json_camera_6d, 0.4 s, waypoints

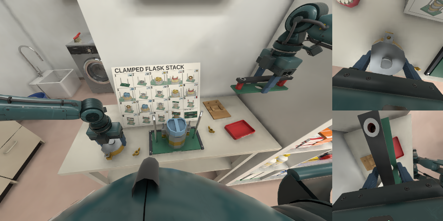R 371 -99 452, 1 70 72, 11 71 -69, 52. L -231 147 505, 0 71 71, 100 -6 6, 81. Base. Head -7 46. Camera 500, 0 -70 -72
{"right": {"position": [0.371, -0.099, 0.452], "rotation": [0.994, -0.086, 0.067, 0.108, 0.712, -0.694], "gripper": 0.052}, "left": {"position": [-0.231, 0.147, 0.505], "rotation": [-0.086, -0.705, 0.704, 0.996, -0.061, 0.060], "gripper": 0.081}, "base": [0.000, 0.000, 0.000], "head": [-0.124, 0.797]}

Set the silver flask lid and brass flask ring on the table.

{"right": {"position": [0.371, -0.101, 0.448], "rotation": [0.994, -0.087, 0.066, 0.109, 0.713, -0.693], "gripper": 0.040}, "left": {"position": [-0.232, 0.156, 0.514], "rotation": [-0.114, -0.707, 0.698, 0.993, -0.083, 0.078], "gripper": 0.097}, "base": [0.000, 0.000, 0.000], "head": [-0.121, 0.797]}
